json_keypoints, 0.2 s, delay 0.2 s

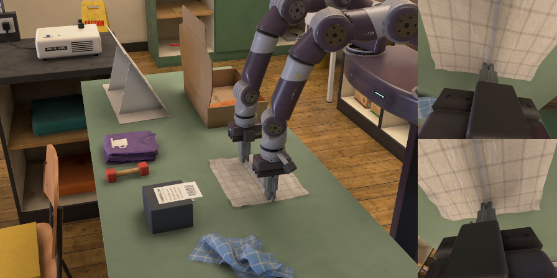R 476 -123 13, 0 -1 -100, 100 4 0, 2. L 468 94 14, 0 1 -100, -100 0 0, 2. Base. Camera 917 1208 815, -21 -86 -47, -97 24 -1
{"right": {"points": [475.5, -122.2, 133.3, 464.7, -123.6, 13.3, 486.7, -122.6, 13.3]}, "left": {"points": [468.0, 92.7, 133.6, 457.2, 93.9, 13.6, 479.5, 94.0, 13.7]}, "base": [0.0, 0.0, 0.000]}

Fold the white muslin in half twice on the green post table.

{"right": {"points": [475.6, -121.9, 144.7, 464.6, -123.2, 24.7, 486.6, -122.3, 24.7]}, "left": {"points": [468.5, 92.8, 145.3, 456.3, 94.1, 25.2, 481.7, 94.2, 25.3]}, "base": [0.0, 0.1, 0.000]}
